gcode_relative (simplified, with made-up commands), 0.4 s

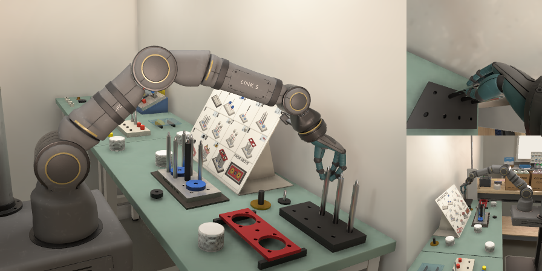R 643 -150 975, 0 0 -100, 92 -39 0, 6, tips 13 30 104, 20 48 106, 6 49 106. Base. Camera -48 -817 1340, 45 85 -29, 89 -46 3

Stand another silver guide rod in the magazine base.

G91 G1 X-0.7 Y1.0 Z29.2 A0.0 B0.0 C0.0 S0.0
